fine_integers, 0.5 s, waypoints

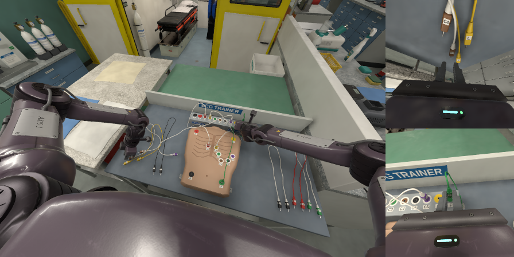R 693 -151 106, 82 0 -57, 0 -100 0, 12. L 329 465 44, -33 44 -84, -80 -60 0, 18. Base. Camera 126 18 720, 58 15 -80, 26 -97 0
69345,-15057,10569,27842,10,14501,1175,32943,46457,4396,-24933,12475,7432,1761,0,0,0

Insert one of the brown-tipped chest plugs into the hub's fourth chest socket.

69256,-15043,8503,27865,43,14454,0,34050,44720,2628,-24985,12913,6989,1761,-15,0,0
